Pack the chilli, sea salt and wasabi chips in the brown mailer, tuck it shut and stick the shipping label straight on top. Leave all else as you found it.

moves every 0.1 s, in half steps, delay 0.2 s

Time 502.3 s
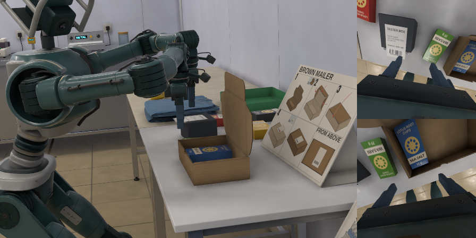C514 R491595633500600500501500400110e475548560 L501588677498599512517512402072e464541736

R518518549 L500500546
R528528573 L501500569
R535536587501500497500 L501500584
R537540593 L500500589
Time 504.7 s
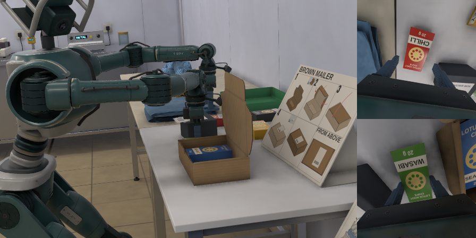C514 R503620664500600500500500400065e477560593 L521607746499600500509500400088e447554756

R448412494
R468420461498496501500
R492440425496494502500
R516466398494492502500
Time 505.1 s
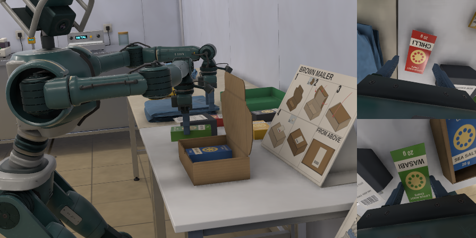C514 R493605663501600500500500400065e478551587 L521607746500600500508500400088e446554757

R528486386494490500500
R533496382494490500500
R533498382494492500500
R532498380492492501500
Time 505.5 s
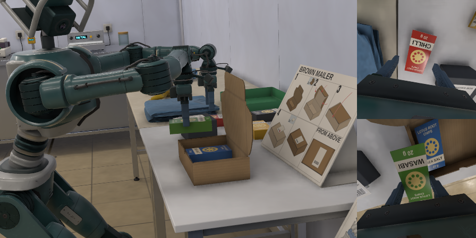C514 R496599644501600497506497400065e478549572 L521607746500600500508500400088e446554757

R533498382491490499500
R532498385493490499500
R530498390494492500500
R524498412496494500500
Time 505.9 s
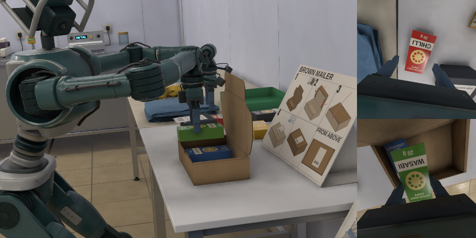C514 R504598616502600492514492401065e472549549 L521607746500600500508500400088e446554757

R517498438496496500500
R508498468
hold
hold
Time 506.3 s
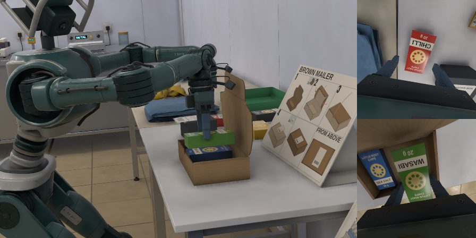C514 R509598599502599489518489402065e468549541 L521607746500600500508500400088e446554757

hold
R514516492e500500500
R527536487
R525554487
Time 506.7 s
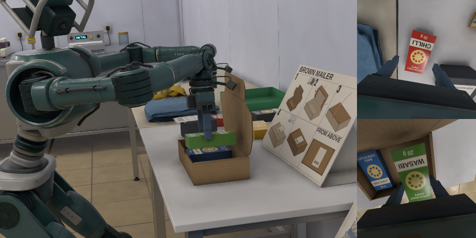C514 R510599598502599488518488402065e468549541 L521607746500600500508500400088e446554757

R515562494
R507558495
R503552492
R503544488
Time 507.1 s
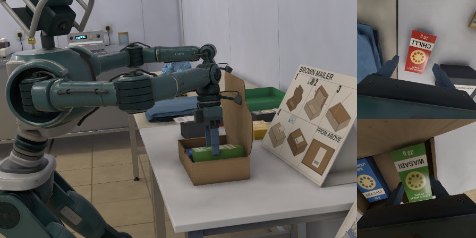C514 R514610596502599489518488402065e468553541 L521607746500600500508500400088e446554757

R503536486499500498510
R501520491499500498507
R500506496500500500500
R500500500
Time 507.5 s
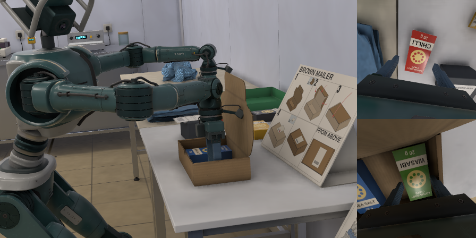C514 R515618594503599488518488402073e468558540 L521607746500600500508500400088e446554757

hold
hold
R501474502 L505518496500502500494
R500446500 L508534492500504500500
R501420493 L507540495
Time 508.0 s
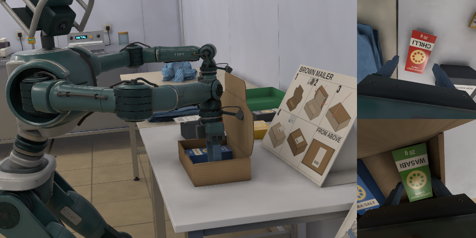C514 R515618593502599488518488402072e468557540 L521607746500600500508500400088e447554756

R501414476 L503536497
R500438444 L501534497
R498472412 L500530500500502500479
R499492399 L500518500
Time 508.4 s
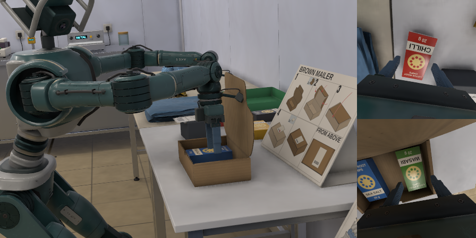C514 R515602590503599489518488402072e465550536 L522616745500600500506500400082e448557755

R499498400
R501500419
R499500442 L500496500
R500500470 L498470496
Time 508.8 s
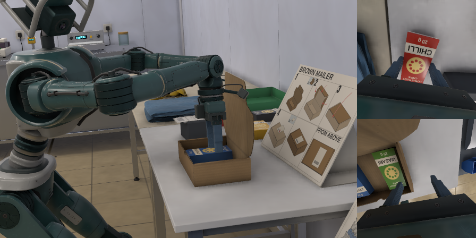C514 R515600569503599489518488402072e456551525 L522619745500600501506501400065e448558755

R500500489 L494438490
L474422463499498498500
L451426434e469466519
Re503494501 L437432418500496500500e472468516
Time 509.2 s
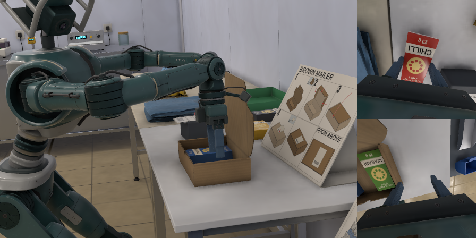C514 R515600563503599489518488402072e454551523 L521610743500600500506500400064e446554757

L433436413e478482514
L434438411e486484508
L434444411499498503500e497480499
L437444407499496503500
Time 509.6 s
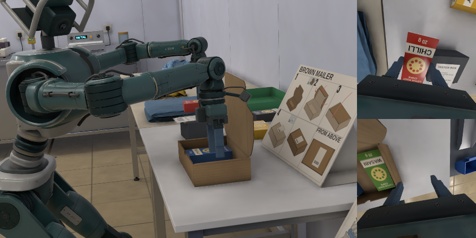C514 R515599564503599488518488402072e454550524 L508595726501600501508500400064e441549760

L439446402
L451454393500498500500
L463466386501496502500
L480482380e562470441
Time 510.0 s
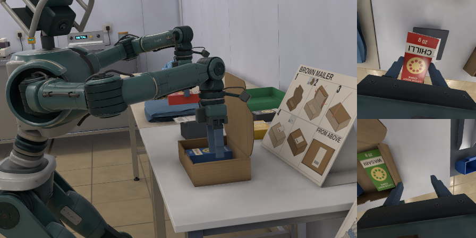C514 R515600564503599488518488402072e454551524 L495584705501600500510500400064e445544757

L496496376498498501500e567472428
L513510375498498501500e570480419
L524520377498496501500
L530528381
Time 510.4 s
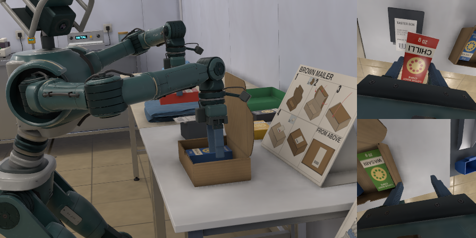C514 R515600564503599488518488402072e454550524 L492581679500600501512501401064e459539742

L535532381
L537532382499498498500
L535532381
L535532381499498498500
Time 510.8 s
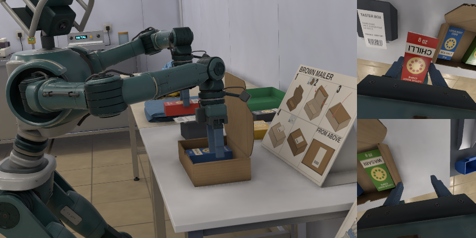C514 R515600564503599488518488402072e454550524 L499586653499600501514501401064e472540719

L537532382497496499500
L538530384
L534530390
L527524410499498498500
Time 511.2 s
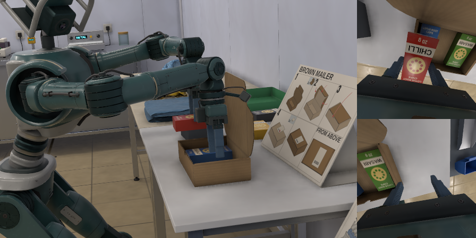C514 R515600564503599488518488402072e454550524 L506593628500600500516500401064e477543694

L519518438
L511508469
L505502491
hold
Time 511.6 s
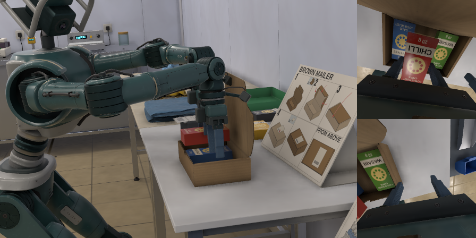C514 R515600563503599488518488402072e454550524 L511597611500600500517501401064e475546677

hold
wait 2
L502500499
L504500498
hold
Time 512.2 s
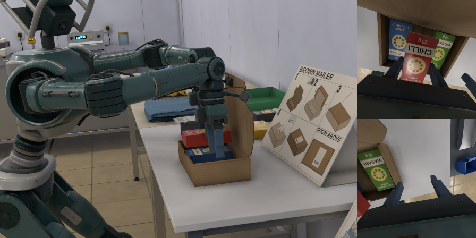C514 R515600564503599488518488402072e454550524 L511597611500600500517500401064e476546677

hold
hold
L514516496
L527534493
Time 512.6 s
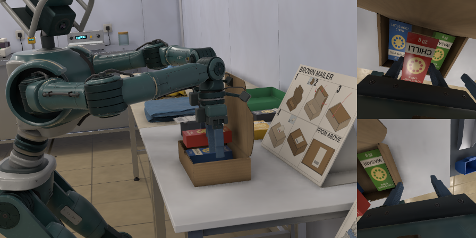C514 R515600564503599488518488402072e454550524 L512598611500600500517500401064e475546677

L526550494
L514554496
L504548500
L502540499
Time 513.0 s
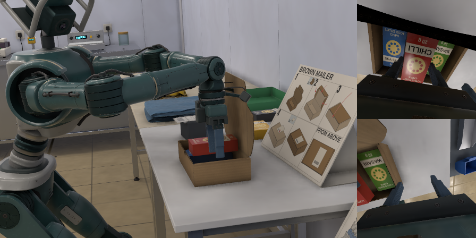C514 R515600563503599488518488402072e454550524 L516607610500600500517500402064e475552673

L500538500
L500534500500500500508
L500520500
hold
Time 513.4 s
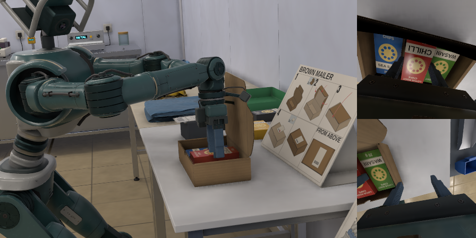C514 R515600564503599488518488402072e454550524 L517615610500600500517500401064e475556672

hold
hold
hold
L500480500
L500456500
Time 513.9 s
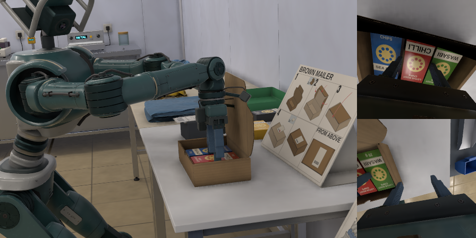C514 R515600564503599488518488402072e454550524 L517616610500600500517500401072e475557672

L500436500
L500428500
L503436501
L500452500
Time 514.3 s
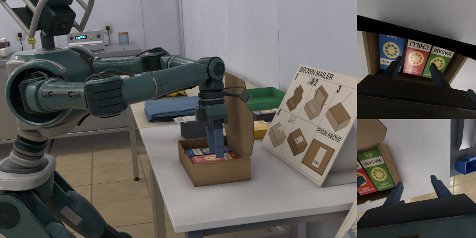C514 R515600564503599488518488402072e454550524 L517604610500600500517500401072e475550672

L500476500
L500492500
hold
hold
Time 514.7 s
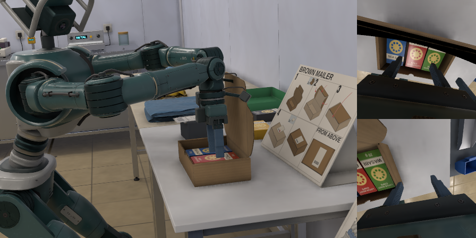C514 R515600564503599488518488402072e454550524 L517597610500600500517500401072e474547672

B500499501
B499495503
B497488507
B495482511
B494476514
B494472517
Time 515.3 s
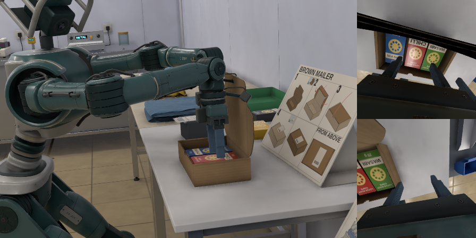C514 R515600562503599488520488403072e455550520 L516597608500600500519500402072e472547669

B493469519
B492466521
B491465522
B492465522
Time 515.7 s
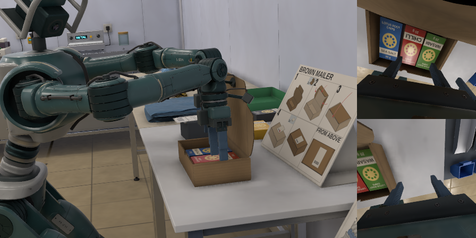C514 R516600556503599488525488404072e459550511 L515598602500600500525500403072e468547661

B492466521
B492467520
B493470518
B494475516
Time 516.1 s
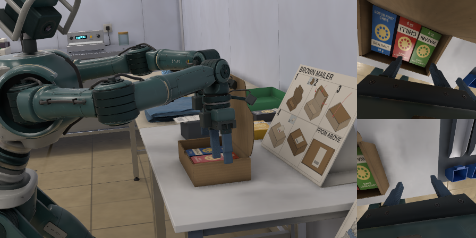C514 R518600549504599489531488406072e463550501 L513598595500600500531500405072e463547651

B495480513
B496485509
B498491505
hold
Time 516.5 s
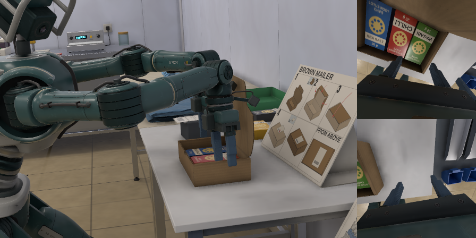C514 R519600545505599489535488407072e466550495 L512597591500600500534500406072e460547644

hold
hold
hold
hold
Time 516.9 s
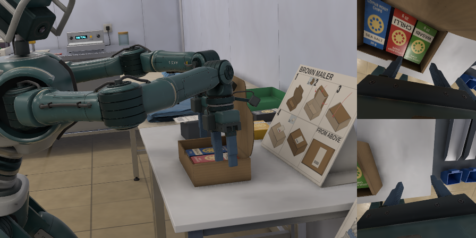C514 R519600545505599489535488407072e467550494 L513597590500600500535500406072e460547644

hold
R505488507503516501460 L500490506496486500460
R510476513506532504460 L503478516491470499460
R513466521507542506460 L503462529485450500460
R514462522507546506467 L504450535481432501465
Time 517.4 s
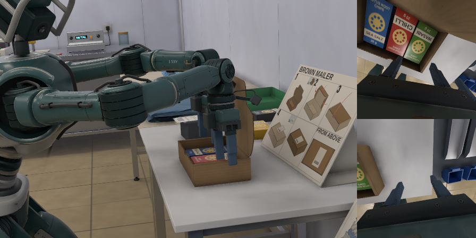C514 R520597546502600491524490403061e468550496 L513595592501600497545497411063e460546647

R514460522507548506500 L505438543476416506500
R516460522507550506500 L505432548472406512500
R516462523507550506500 L505428552470402517500
R517464525507550506500 L506426552467404520500
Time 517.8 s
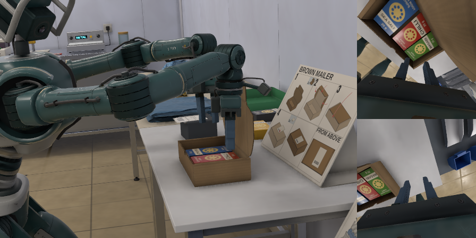C514 R523589551495600497489496401028e471547502 L514583601503598480587487452028e458542663

R517466525509550505500 L506426550468406527500
R520466526509548505500 L506426552467408531500
R520470526509548505500 L506426550466410538500
R522472527507550506500 L506426552465410541500
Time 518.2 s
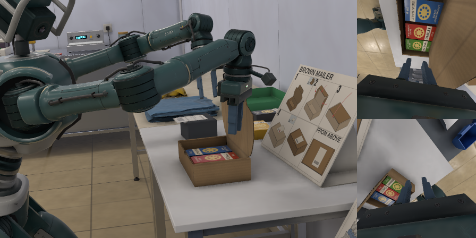C514 R527581556491599505454500411028e474544508 L515566612507591460597502522028e454538678

R523474529507550506500 L506428552466414547500
R525476533509548505500 L506428552464418550500
R527480532509548505500 L508438549464420554500
R529482533507550506500 L510446546462424559500e481490527
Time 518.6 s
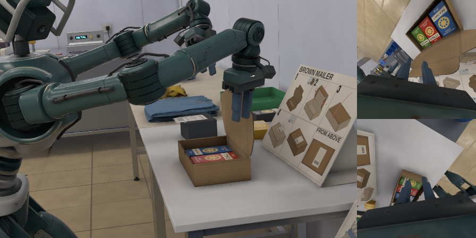C514 R531576562490599513428502431028e476542514 L516552622509582443566538565028e450536686

R530484535507550506500 L512462543462428564500
R528488536509548505500 L513474542461430566500
R526492530508542503500 L516490537462434570500
R522494526505534502500 L517502534461440573500
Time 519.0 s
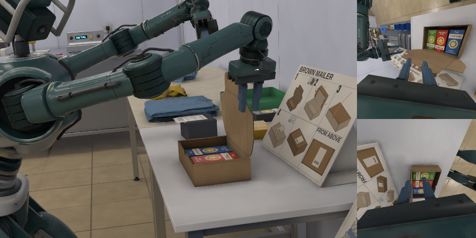C514 R538572570492597524406501466028e478540524 L518541633513565425491576565028e445536694

R513496514503520501500 L519518531460444575500
R506498504 L521530530457448579500
R502500499500500500500 L523544525459454582500
L526556521459458582500
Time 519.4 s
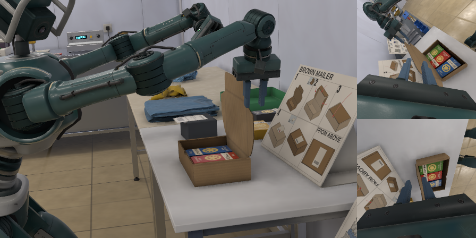C514 R541571574495596527402500482028e479540527 L522544640515547413429566524028e443542699

L525560518461466577500
L522558517466474569500
L515546511476482551500
L511530506484490535500
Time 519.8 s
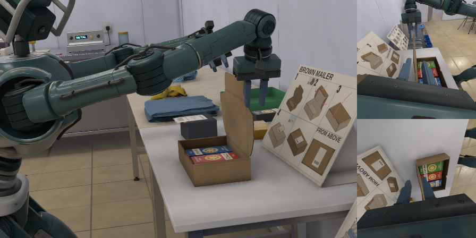C514 R541571574495596527402500482028e479540527 L527555644516531406403524491028e444550700

L506514504491496519500
hold
hold
hold
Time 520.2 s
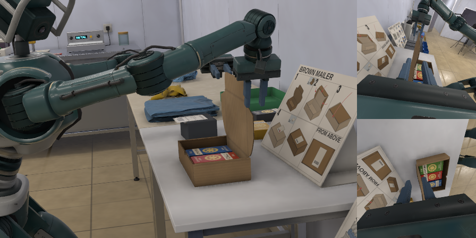C514 R541571574495596527402500482028e479540527 L529561645516524404401499483028e445556698

hold
hold
L498500501
hold
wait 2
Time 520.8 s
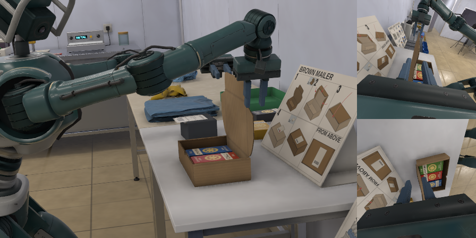C514 R541571574495596527402500482028e479540527 L529561646516524404401500483028e445556699

R497512499 L499504487501498502500
R495526498500498500497 L499508477499496503497
R496536500 L502510469499498503500
R499536507500500500492 L505508465501500502492
R498532510 L506508467500500500500
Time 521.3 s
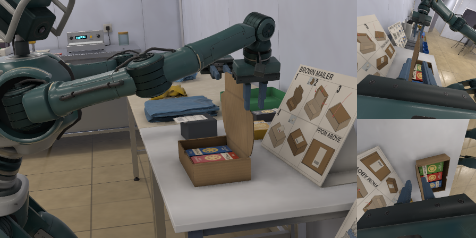C514 R540574573495596527402500481025e479543524 L529562642518524405402498482025e445557699

R499522507500500500483 L503506477500500500483
R499512503 L502502488
Re499494498
hold
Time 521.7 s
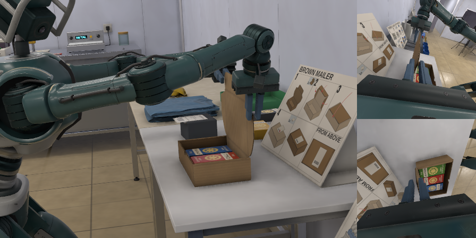C514 R540580575495596527402500481004e479545524 L530563636517524405402498482004e446557698

L497500499499500498500
L495500498502500484500
L490502498506502467500
L485504495510502446500
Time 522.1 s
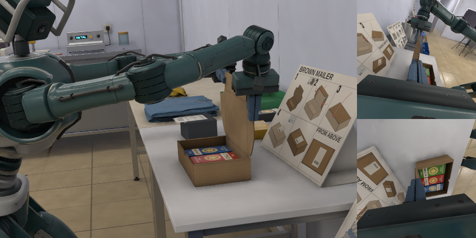C514 R540580575495596527402500481002e479544523 L530563636519524405402500481002e445557699

L479506496513502427500
L476510495514504416500
L478514494517504411500
L481518495516504409500e468550522
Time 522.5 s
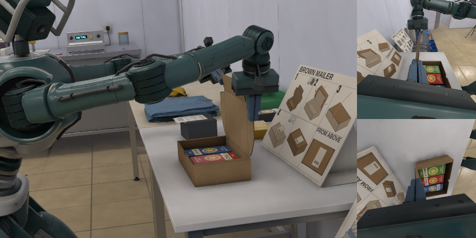C514 R540580575495596527402500481002e479544523 L527564636530522407412543482002e437563708

L482520494518504408500e471554514
L487524495518504408500e477564503
L490526496518506408500
L497526497518506408500
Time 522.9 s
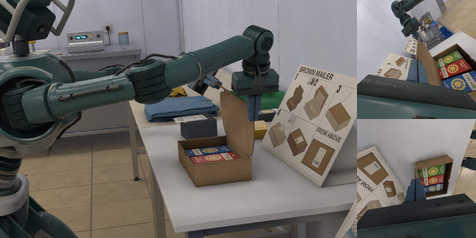C514 R540580575495596527402501481002e479544523 L523567635541510410459591491002e430575712

L498524496517504412500
L501520497515504427500
L501516497511504450526
L501504497506504482500
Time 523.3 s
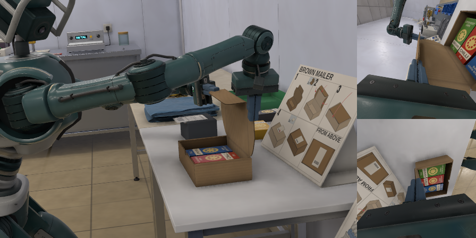C514 R540580575495596527402501481002e479544523 L522572635543494410523597504002e428590706

L497496503501502513500
L489488524497500525500
L482480545500500522500
L490484548521502504500
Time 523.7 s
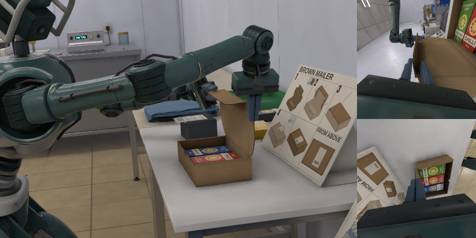C514 R540580575496596527402501481002e479544523 L522572635541493409531595506028e427589708

L502490536548506486500
L512494528568512471500
L517498525577520466500
L519500525580528464500
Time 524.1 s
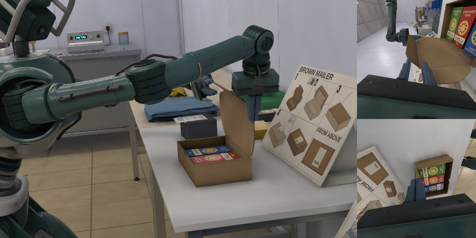C514 R540580575495596527402500481002e479544523 L520569644540508409530593521028e426580712

L519500525581534466500
L520498526578542469500
L518498527573548473500
L513504525571556477500
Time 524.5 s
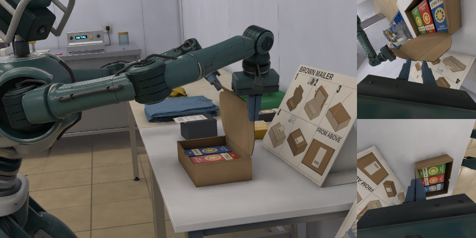C514 R540580575495596527402500481002e479544523 L524569649531551420558557558028e436564708

L509510520568560482500
L505516513561558490500
L503520507550552496500
L500520504537540500500
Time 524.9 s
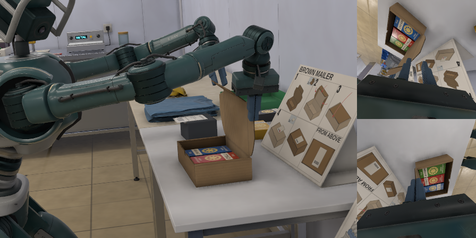C514 R540580575495596527402500481002e479544523 L526569654515584447587514548028e448549695

L499514503524528501500
L498508501513516499500
hold
hold
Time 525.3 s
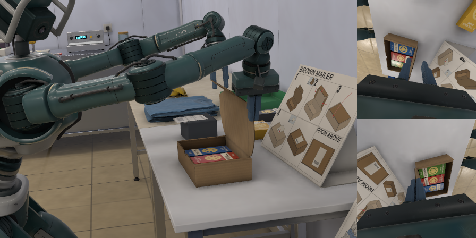C514 R540580575495596527402500481002e479544523 L526573656504596472598502519028e453543682

L502502499
hold
hold
hold
